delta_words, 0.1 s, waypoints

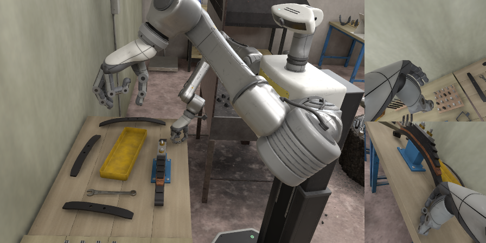R 30 935 1331, 0 100 0, -84 0 -54, 14, tips 16 29 122, 18 72 123, 7 47 79, -11 43 70. L -117 315 606, 0 100 0, 98 0 19, 49, tips 13 -18 134, 25 -83 135, 6 -83 135, -11 -44 71. Base. Camera 939, 3 52 86, 100 -5 0

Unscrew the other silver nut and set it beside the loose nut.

R left 2 up 20 near 6 tipaway 0 open 1t500500500i499500500m500500501r500500501 L right 0 tipaway 0 open 1t500500500i500500500m500500500r499500500 B500500501
